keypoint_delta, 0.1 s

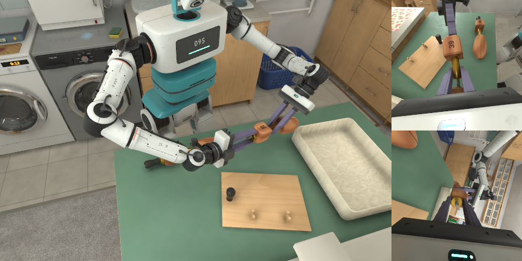R 204 701 615, 80 21 56, 12 -97 19, 37. L 298 729 681, -58 72 -39, -57 -2 82, 24. Base. Camera 1687, 0 74 68, 100 0 0

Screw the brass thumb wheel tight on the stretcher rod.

R501499499497515498501485503 L500498501513500479486499517 B500500500
